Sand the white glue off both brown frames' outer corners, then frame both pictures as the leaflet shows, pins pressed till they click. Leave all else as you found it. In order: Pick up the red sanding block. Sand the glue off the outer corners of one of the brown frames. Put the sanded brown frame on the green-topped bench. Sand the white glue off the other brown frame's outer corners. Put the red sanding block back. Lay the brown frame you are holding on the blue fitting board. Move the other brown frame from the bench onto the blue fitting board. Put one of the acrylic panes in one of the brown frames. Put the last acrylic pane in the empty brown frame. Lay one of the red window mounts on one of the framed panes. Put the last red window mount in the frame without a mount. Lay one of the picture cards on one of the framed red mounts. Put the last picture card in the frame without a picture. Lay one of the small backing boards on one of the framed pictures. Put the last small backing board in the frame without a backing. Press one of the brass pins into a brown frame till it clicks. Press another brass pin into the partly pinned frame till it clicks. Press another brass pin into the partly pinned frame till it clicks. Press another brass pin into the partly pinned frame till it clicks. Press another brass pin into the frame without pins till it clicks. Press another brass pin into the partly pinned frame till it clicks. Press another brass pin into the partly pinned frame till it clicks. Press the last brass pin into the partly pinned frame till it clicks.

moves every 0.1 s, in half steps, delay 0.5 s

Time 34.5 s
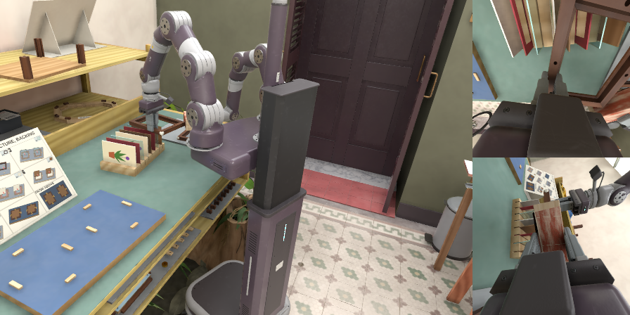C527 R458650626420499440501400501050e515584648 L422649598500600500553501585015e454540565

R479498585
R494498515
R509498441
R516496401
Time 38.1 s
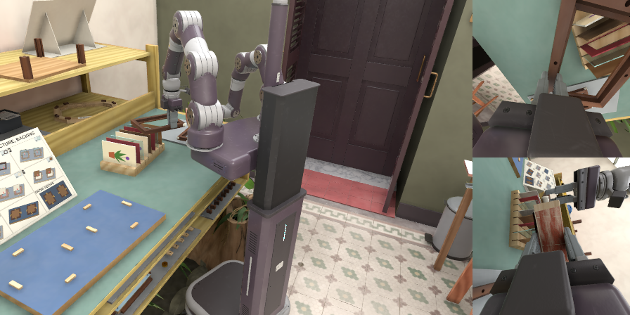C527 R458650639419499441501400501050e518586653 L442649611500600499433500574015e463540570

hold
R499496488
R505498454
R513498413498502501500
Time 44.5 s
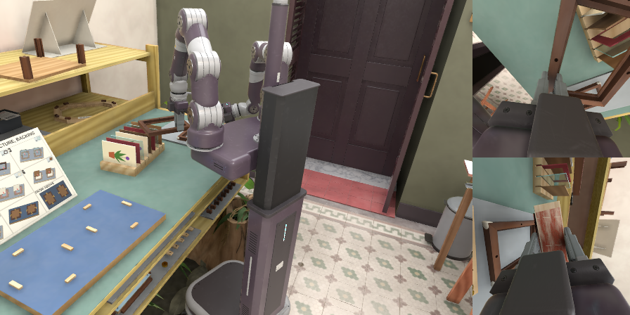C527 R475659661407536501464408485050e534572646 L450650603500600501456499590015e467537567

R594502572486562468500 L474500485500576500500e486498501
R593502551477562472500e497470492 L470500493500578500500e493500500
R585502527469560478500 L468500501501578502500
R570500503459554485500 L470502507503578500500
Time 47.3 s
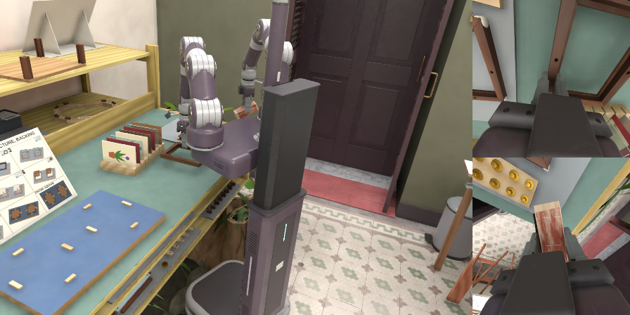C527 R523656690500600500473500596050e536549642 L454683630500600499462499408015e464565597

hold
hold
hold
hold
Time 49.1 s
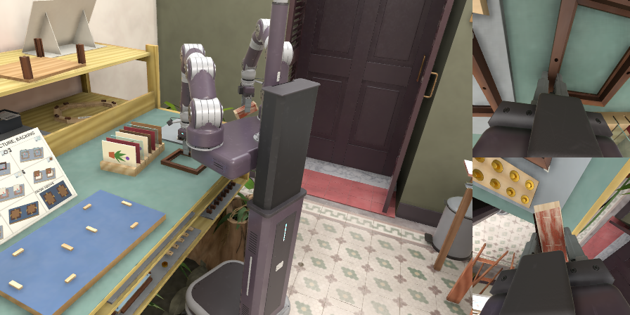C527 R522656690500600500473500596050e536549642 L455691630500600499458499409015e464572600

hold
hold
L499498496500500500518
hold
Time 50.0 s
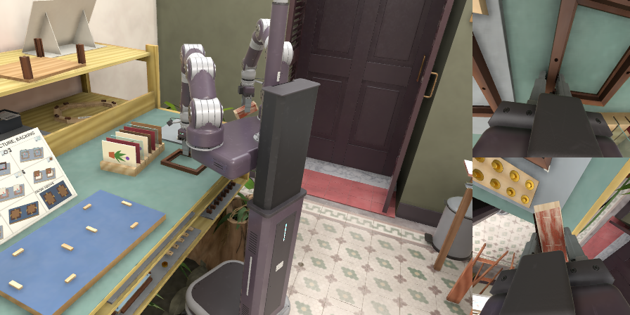C527 R522656690500600500473500596050e536549642 L455691630500600499458499409034e463572600

L499452498
L499442498
L503458500499490498500
L504482505499476498500
L507494512500456500500
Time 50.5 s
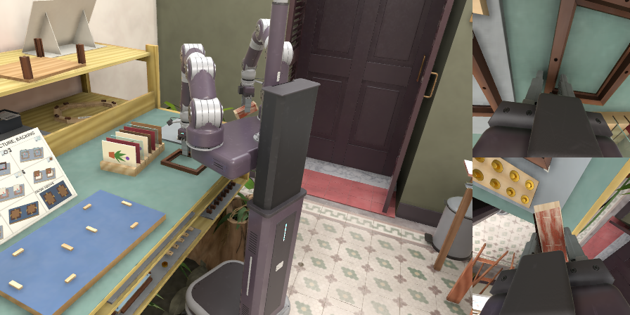C527 R522656690500600500473500596050e536549642 L455690630500600499458499409033e464571600

L508496517501438502500
L510496520501428502500
L513494520498422501500
L513494520498420501500
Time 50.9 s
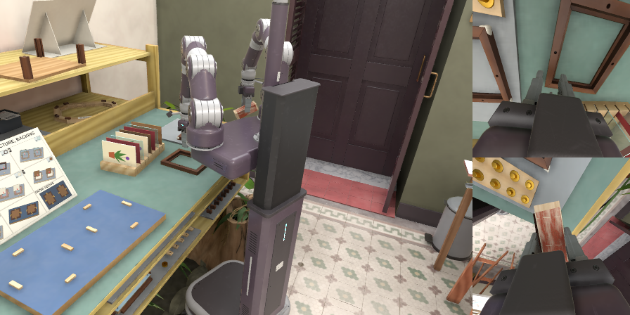C527 R522656690500600500473500596050e536549642 L455680630500600499461499408033e465563596

L511494522501422502500
L511494522501420502500
L510494520500420500500
L511494522500420500500
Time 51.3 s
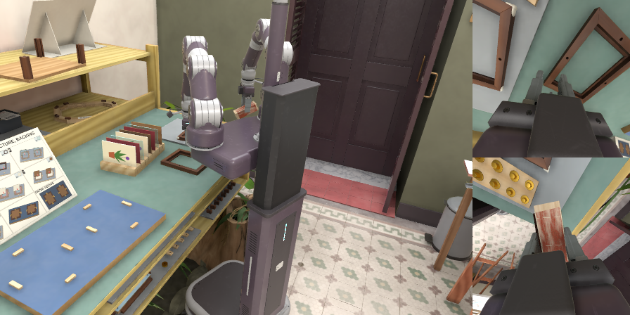C527 R522656690500600500473500596050e536549642 L457679634500600499501499400033e466564597

L511494522501422502500
L511494522501422502500
L512494519500420500500
L511494522500422500500
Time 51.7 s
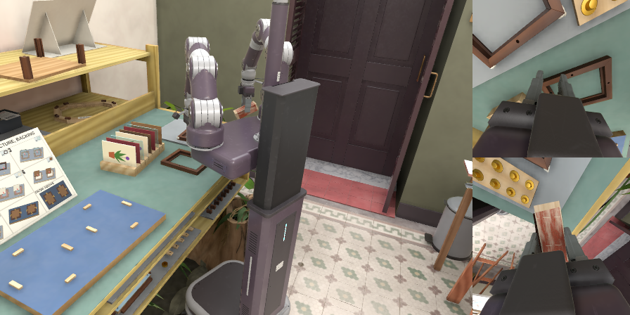C527 R522656690500600500473500596050e536549642 L459678639500600499558499418033e468565599

L511494522500420500500
L510494520501422502500
L510494520500420500500
L511494522500420500500
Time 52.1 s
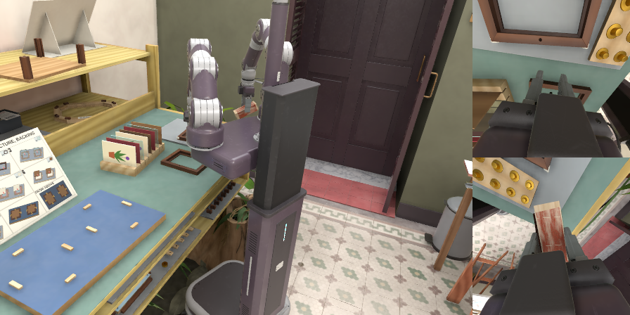C527 R522656690500600500473500596050e536549642 L462677644500600499594500465033e470567601

L513492520500422500500
L513494520501422502500
L511494522501422502500
L509502518500432500500
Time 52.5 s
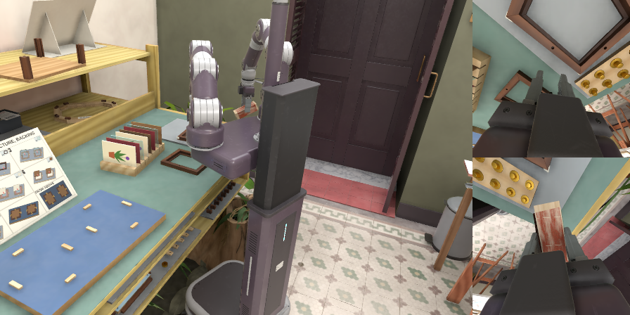C527 R522656690500600500473500596050e536549642 L464676649500600499597500524033e471569603

L508512511500446500500
L505516506500466500500
L501516502502484499500
hold
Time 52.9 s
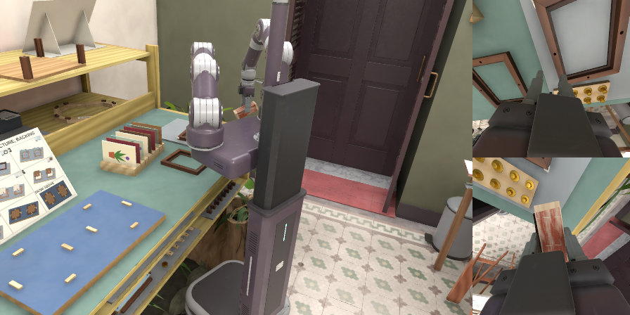C527 R522656690500600500473500596050e536549642 L466675655500600500567500574033e473571605

L500502497
hold
hold
L502508496
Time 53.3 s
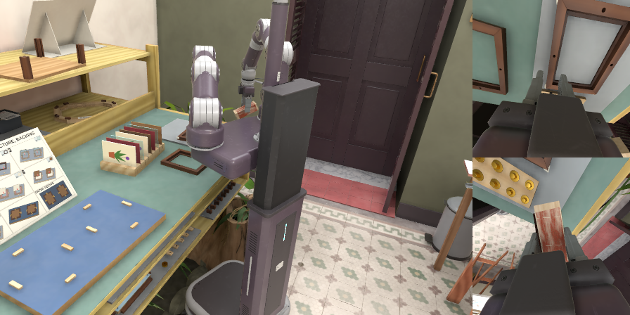C527 R522656690500600500473500596050e536549642 L468677658500600499532501595033e474574607

L504520495
L505532494501500502500
L504538495
L501534494
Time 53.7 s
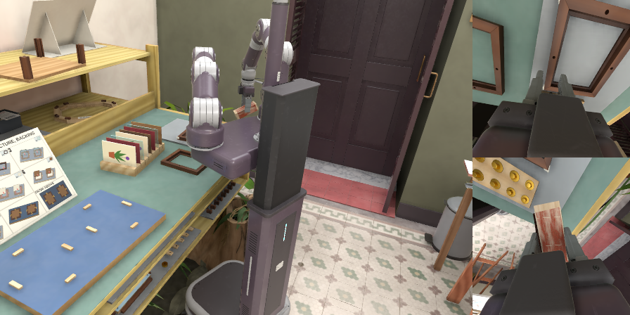C527 R522656690500600500473500596050e536549642 L468679658501600500530500595033e474575607

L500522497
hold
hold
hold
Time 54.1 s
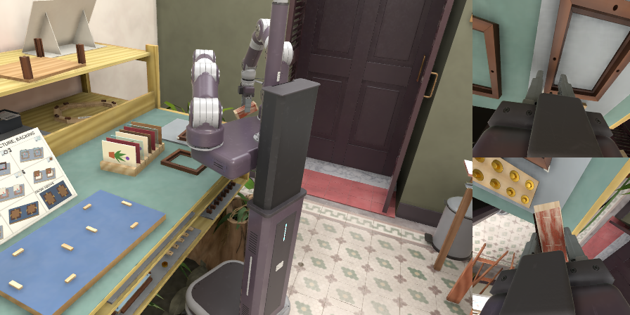C527 R522656690500600500473500596050e536549642 L469684658500600500530500595033e474578608

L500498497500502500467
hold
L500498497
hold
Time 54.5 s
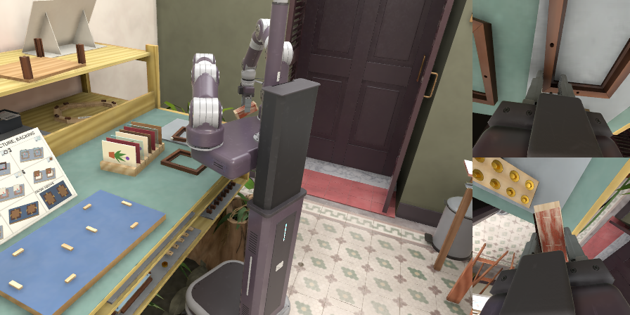C527 R522656690500600500473500596050e536549642 L469688658500600500530500595033e474582609

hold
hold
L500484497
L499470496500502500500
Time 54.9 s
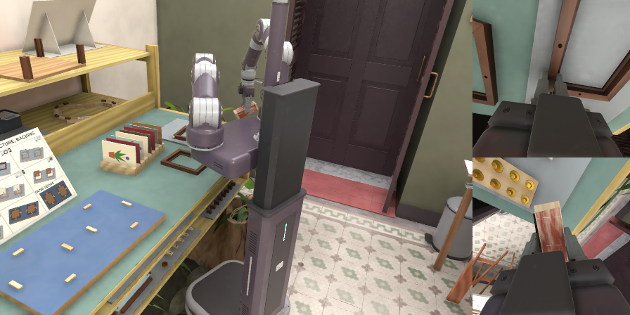C527 R522656690500600500473500596050e536549642 L469688658500600500530500595016e474582609

L492466489500510500500
L481470477500524500500
L464460462500544500500
L450446450500562500500
L443438447500572500500
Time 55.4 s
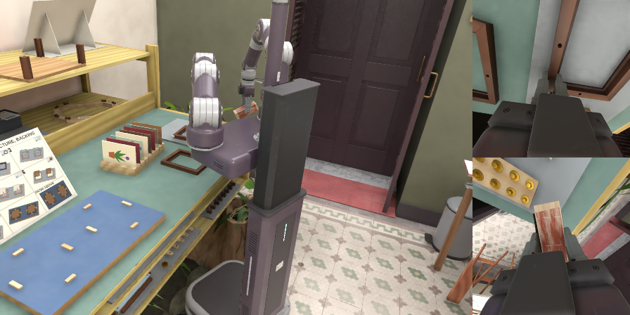C527 R522656690500600500473500596050e536549642 L469687658500600500531500595015e474581609

L437434452500576500500
L435434459500578500500
R499498498503498500500 L435436466501578502500
R492504503510492503500 L439438475501578502500
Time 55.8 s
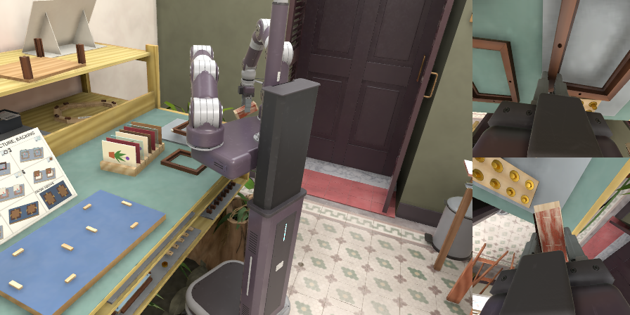C527 R522656690500600500473500596050e536549642 L463679652501600500553500584015e472573605

R484512512521484505500 L441442481500578500500
R469520523536474508500 L444454489500578500500
R456522528547462510500 L449466495503576500500
R456516525548462507500 L460478500503564500500
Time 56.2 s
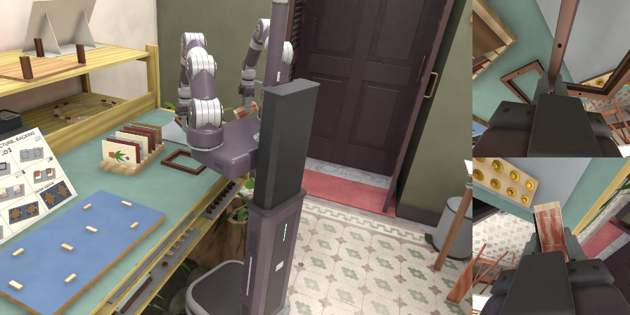C527 R522656690500600501473499596050e536549642 L450665642501600500591499541015e465561596

R462508519544466505500 L471488501500552500500
R459504515542468506500 L476492501500548500500
R453502507540466507500 L478494501503550500500
R447498499539466509500e507544460 L481494502503550500500e494500499
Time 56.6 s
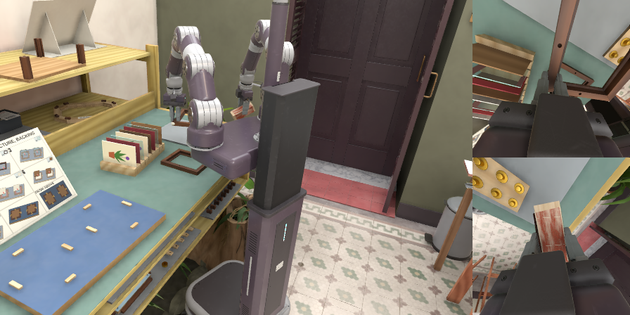C527 R517660694494598520459480589050e536550640 L438655639500600500599500483015e460555590

R444494495537464510500e498532481 L484494502502552499500
R427494479536454515500e484510519 L484494502502558499500e492504503
R406492458534442522500e473504545 L484494505502568499500e494504499
R395492429524432532500e476512548 L487494502502576499500e496508501
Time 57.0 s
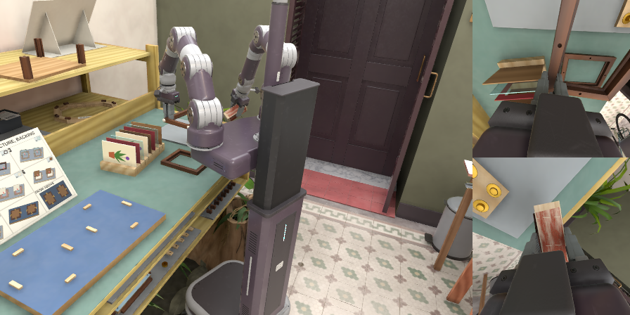C527 R508662699481587546440452564049e535555635 L431652640500600500583500445015e456555589

R394488401513428538500 L490492497502578499500e496504498
R408488379501428542500 L496492491502576499500e499498496
R421486364493428540500 L498490487502576499500e500494493
R439482354485428541500 L498490481500574500500e500492493
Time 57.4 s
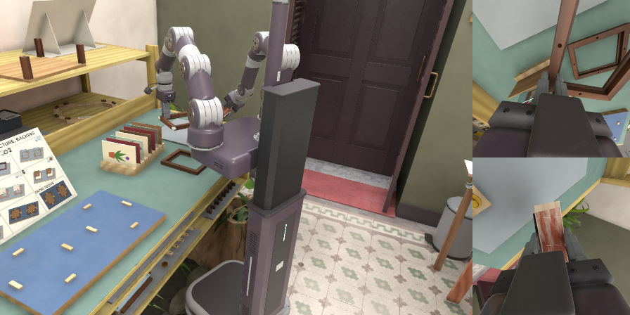C527 R494662697457569558431434528049e534560632 L427651641500600500552500415015e454556590

R458478352480428537500 L496492478500568500500e500490490
R479474351475428536500 L497494480500554500500e497492492
R498470352471430534500 L498496484499538498500e496494495
R508470367471436529500 L500496490499520498500
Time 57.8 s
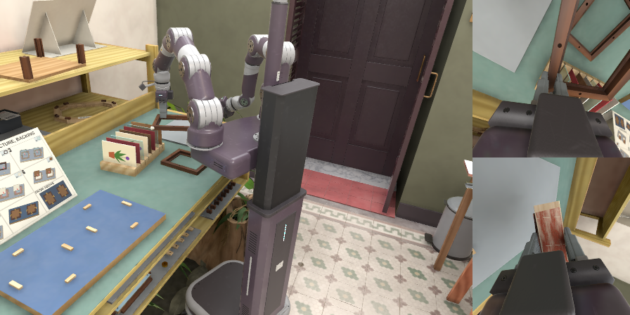C527 R473660675418548530448415491049e530565640 L425650640500600500496500400015e453556589

R510472386475444523500
R494478412480456517500
R475484443488474511500
R469492468495488506500
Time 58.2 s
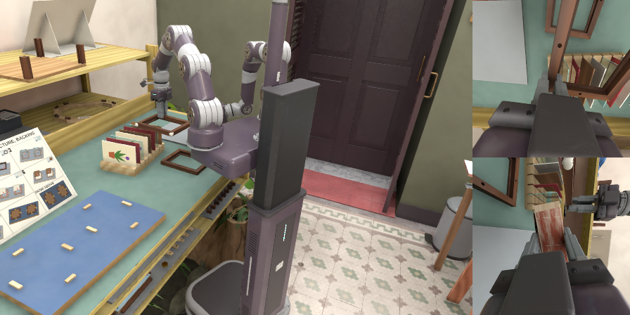C527 R465655644405523477480403486049e527573645 L425649636500600500451500413015e453554587

R472496483 L503498498500500500500
R480498493
hold
hold
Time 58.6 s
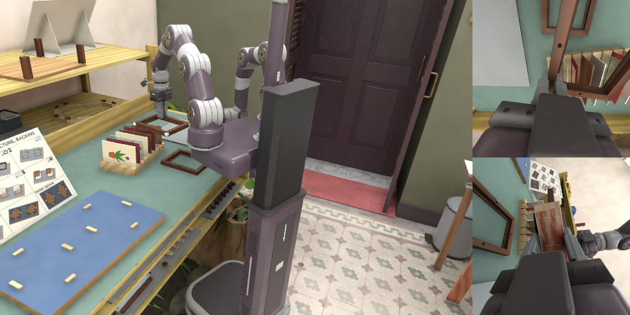C527 R465650623418503443497400498049e520580647 L425649636500600500447500415015e453553586

R500496503
R506494505500508500500
R512494503
R513496500500504500500
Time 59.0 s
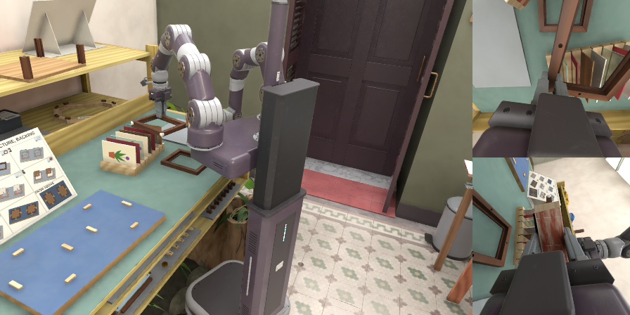C527 R461649620421501438499400500049e515582646 L423649636499600500442499419016e453553586

hold
R499498498
hold
hold
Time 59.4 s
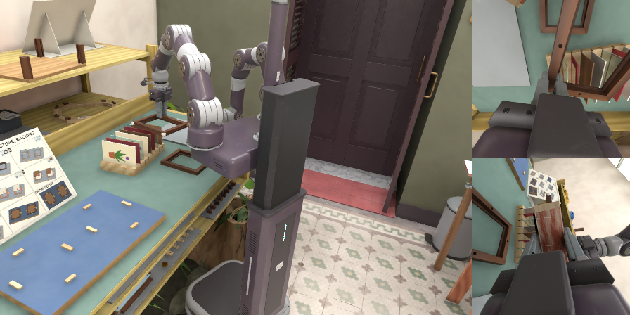C527 R462649621420501440499400500049e517581646 L424649636500600500444500417016e453553586

hold
R501496494
R502496479
R503498458
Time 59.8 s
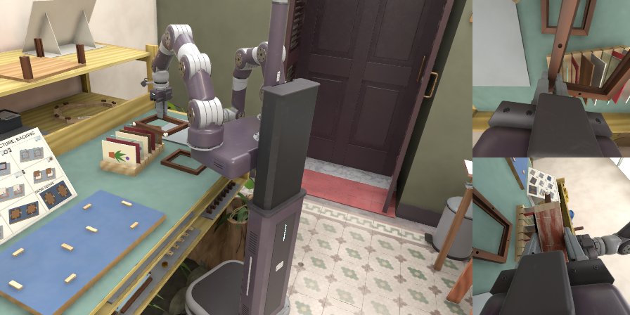C527 R463649621419501441499400500049e518580646 L425649636500600500446500416015e453553586

R510498430500500500500
R513498423
R501498482 L503498498
R487498552
R478498591
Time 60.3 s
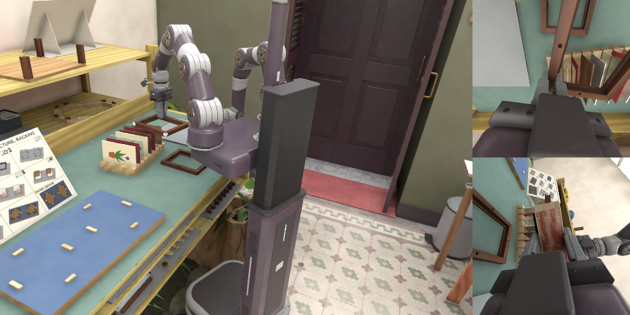C527 R464649620419501441499400500049e517580645 L425649636500600500445500416015e453553586

R478500588
R492498516
R508498440
R516496401
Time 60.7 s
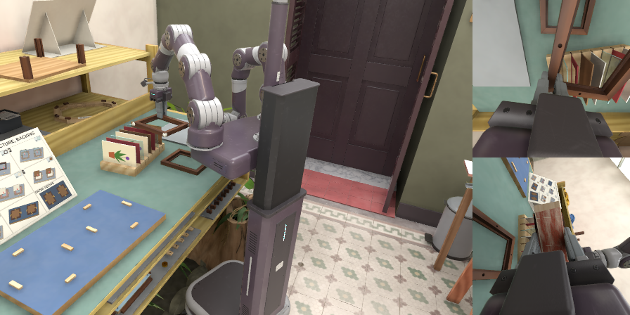C527 R465648610419501441498400500049e516579641 L424649636500600500445500417015e453553586

R515498409
R498498481
R485500556
R478500594
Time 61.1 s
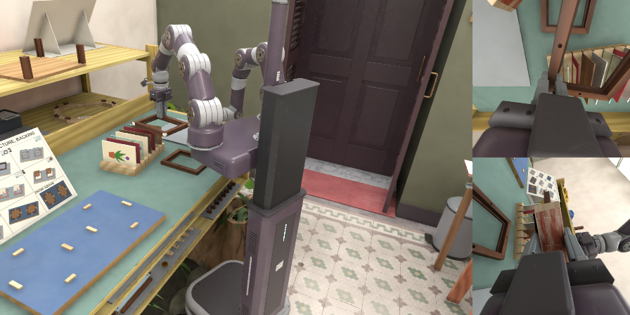C527 R462649623420501440499400500049e517581647 L424649636499600500444500417015e453553586

R479498585
R494496515
R508496440
R514498402
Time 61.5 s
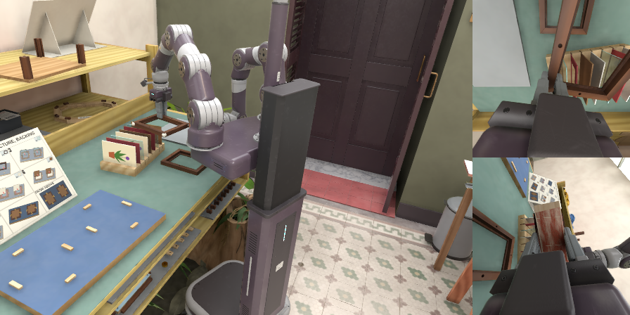C527 R465648609419501442498400500049e515579640 L424649635499600501444500417015e453553586

R514498408
R500498480
R485500556
R478500594
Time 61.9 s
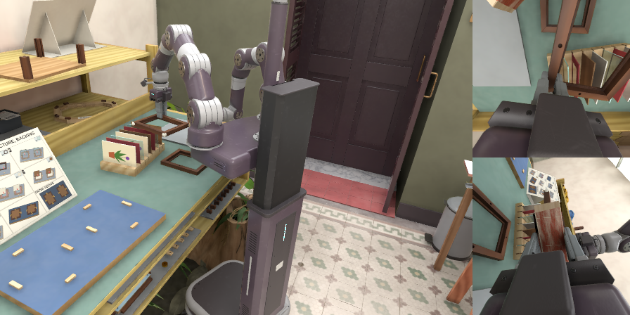C527 R462649623420501440499400500049e517581647 L424649636499600500444500417015e453553586

R477498587
R492498516
R506498441
R514496402
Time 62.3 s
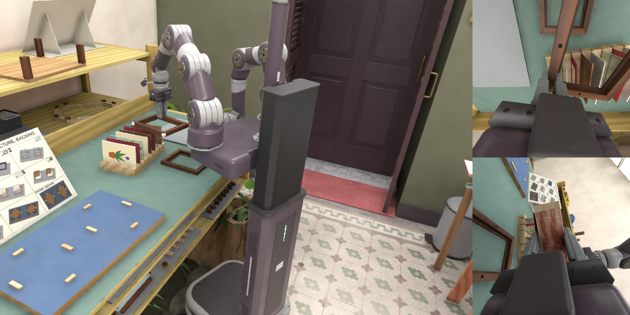C527 R465648609419501442498400500049e515579640 L424649635499600501444500417015e453553586

R513496410
R500498480
R486500555
R476500595
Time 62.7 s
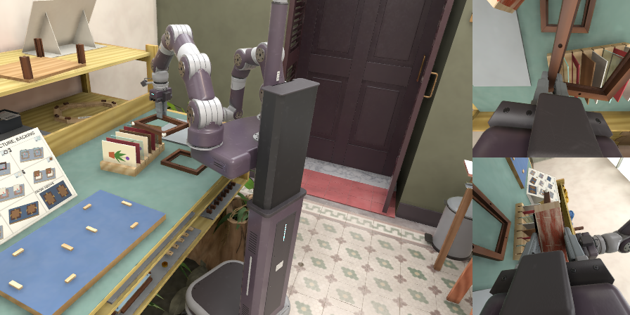C527 R462649623420501440499400500049e517581647 L424649636499600500444500417015e453553586

R477498587
R492498516
R508498440
R514496402
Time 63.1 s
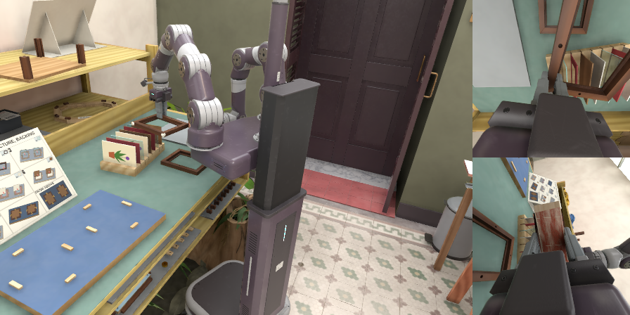C527 R464648609419501442498400500049e515579640 L424649635499600501444500417015e453553586

R514496402
R509500438
R501500477
hold
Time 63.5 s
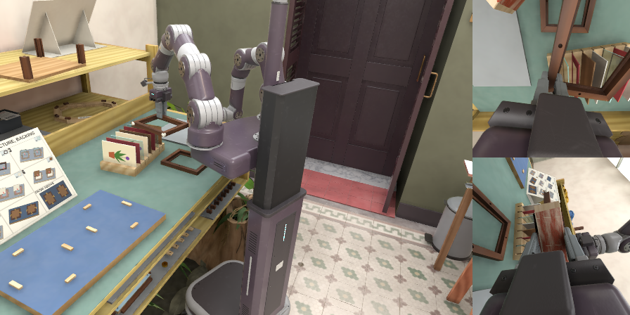C527 R462649623420501440499400500049e517581647 L424649636499600500444499417015e453553586

hold
R517498500 L500498497499478498500
R533498508 L492498496499460498500
R519498538 L476500491499442498500
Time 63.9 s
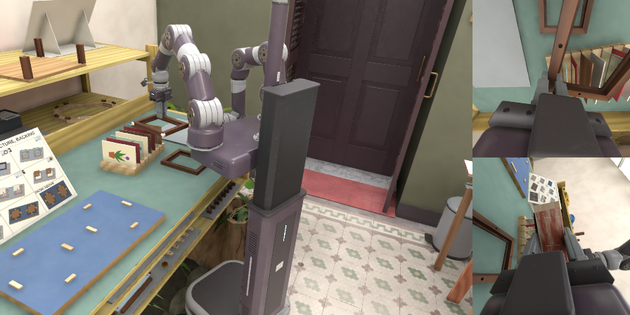C527 R465649606419501442498400500049e514579638 L424649635499600500443500418016e453553586

R496500568 L460500487500426500500
R483500585 L452500479498414501500
R482500586 L449498468497410502500
R483500585 L455498456496410501500
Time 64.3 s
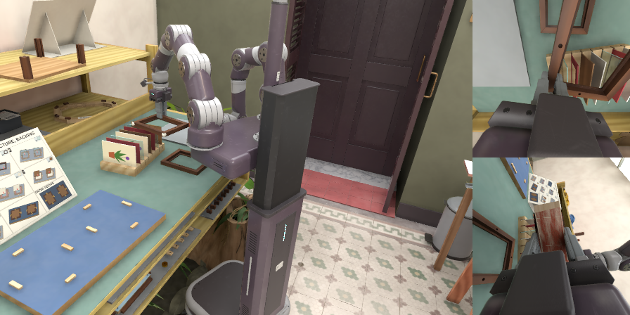C527 R466649606419501442498400500049e515579639 L424649636500600500448500415016e453554586

R483498585 L463496450497408500500
R483498585 L473496447498412501500
R483498578 L482498449498420501500
R481498549 L489498458497438500500
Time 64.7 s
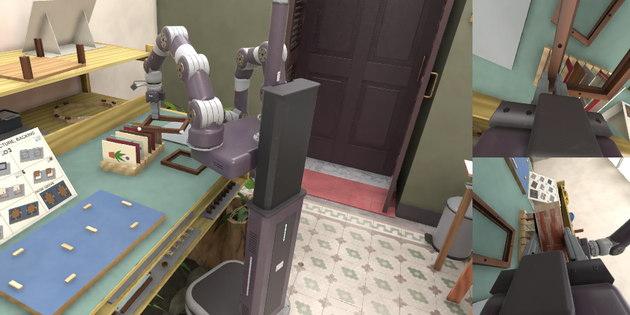C527 R467649619419501441499400500049e519580646 L416650633501600500499500400015e448555585

R481498512 L494496472497460500500
R486498495 L499498486499478498500
L503498498502486499500
hold
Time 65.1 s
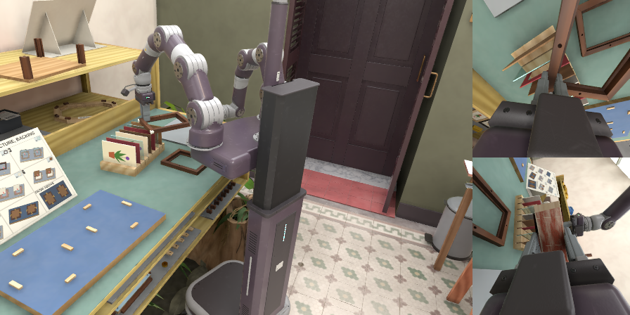C527 R463649637420501441499400500049e521583653 L408650624500600500563500422015e444553580

hold
R499498486
R506498451
R512498412
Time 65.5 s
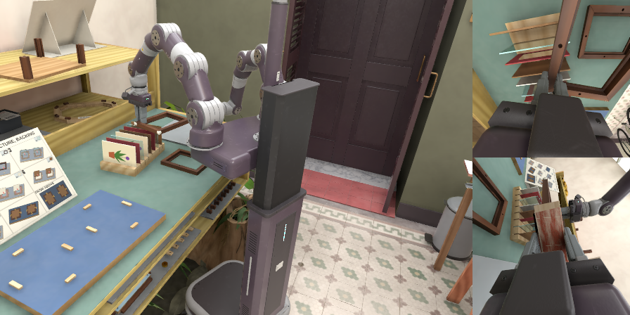C527 R460649644420501441499400500049e520585656 L406650617500600499583499444015e444552577

R516498394
R516498404
R502498476
R485498554 L507498502
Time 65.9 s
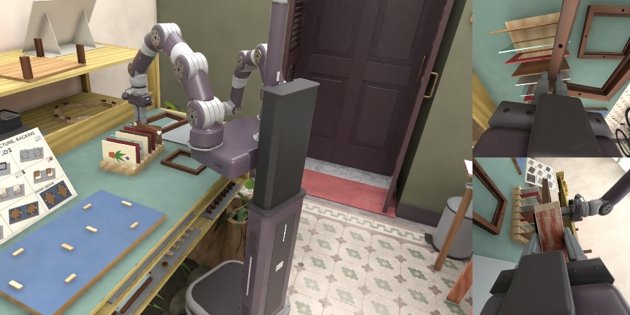C527 R460649644419501441499400500049e520585655 L406650617500600499583499444016e444552577

R478498594
R479498585
R495498514
R509498438
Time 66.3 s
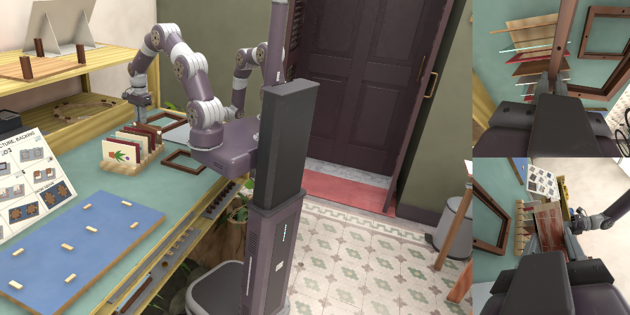C527 R463649625419501442499400500050e519581648 L405650617500600499584499446015e444552577

R516496401
R514498408
R499498476
R484498552
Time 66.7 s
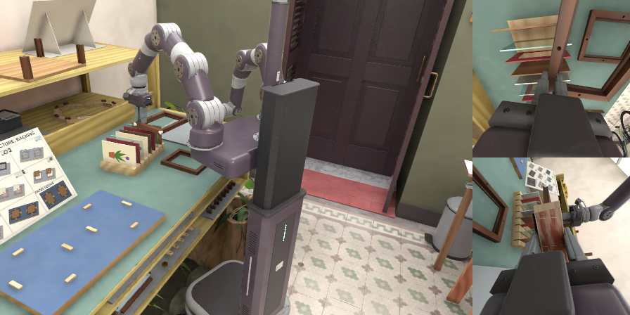C527 R460649640420501440499400500049e519584654 L406650617500600500586500449015e444552577

R476500592
R480500587
R494498515
R509496438
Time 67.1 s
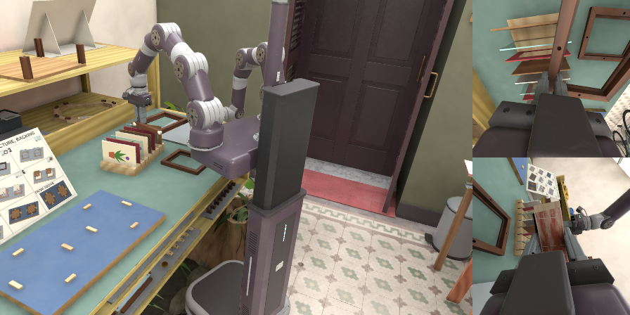C527 R463649625419501442499400500049e518581648 L405649616499600500585500447015e444551576

R515496399
R512498409
R499498478 L508500504500498497500
R484498552
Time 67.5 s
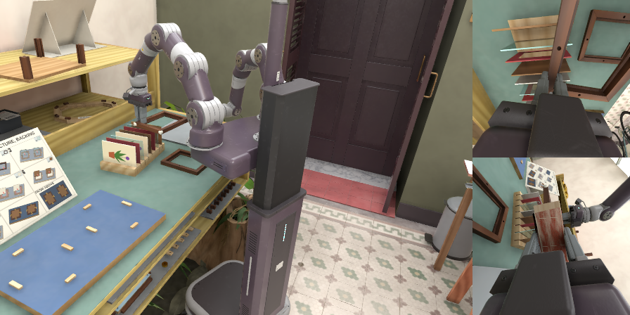C527 R460649640420501440499400500049e519584654 L405650617500600500586500449015e444552577

R476500592 L508500504
R479500585
R494498512
R509496438
